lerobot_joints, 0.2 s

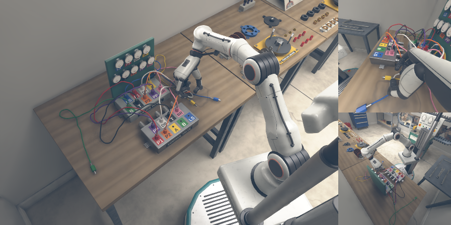R joints -7 48 68 -107 -117 125, 562 180 42, -46 -11 -88, -24 97 1, 20, tips 24 38 154, 24 96 157, 9 62 106, -14 57 94, -30 55 84. Torso joints 462. Base. Camera -175 574 1059, 54 -21 -82, -30 -95 5
{"j1.pos": -7.0, "j2.pos": 48.0, "j3.pos": 68.5, "j4.pos": -106.7, "j5.pos": -117.1, "j6.pos": 125.2, "grip.pos": 14, "thumb_x.pos": 23.6, "thumb_y.pos": 37.7, "thumb_z.pos": 154.5, "index_x.pos": 24.2, "index_y.pos": 95.8, "index_z.pos": 156.9, "middle_x.pos": 9.0, "middle_y.pos": 61.7, "middle_z.pos": 105.7, "ring_x.pos": -13.8, "ring_y.pos": 57.0, "ring_z.pos": 93.5, "little_x.pos": -30.4, "little_y.pos": 55.4, "little_z.pos": 84.3, "t1.pos": 462.0, "forward.pos": 0.0, "left.pos": 0.0, "turn_left.pos": 0.0}

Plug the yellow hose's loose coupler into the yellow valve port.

{"j1.pos": -7.0, "j2.pos": 48.1, "j3.pos": 68.8, "j4.pos": -107.3, "j5.pos": -116.2, "j6.pos": 124.6, "grip.pos": 14, "thumb_x.pos": 23.6, "thumb_y.pos": 37.8, "thumb_z.pos": 154.4, "index_x.pos": 24.2, "index_y.pos": 95.7, "index_z.pos": 156.8, "middle_x.pos": 9.1, "middle_y.pos": 61.7, "middle_z.pos": 105.4, "ring_x.pos": -13.9, "ring_y.pos": 56.5, "ring_z.pos": 92.8, "little_x.pos": -30.3, "little_y.pos": 55.2, "little_z.pos": 84.5, "t1.pos": 462.0, "forward.pos": -0.1, "left.pos": 0.0, "turn_left.pos": 0.0}
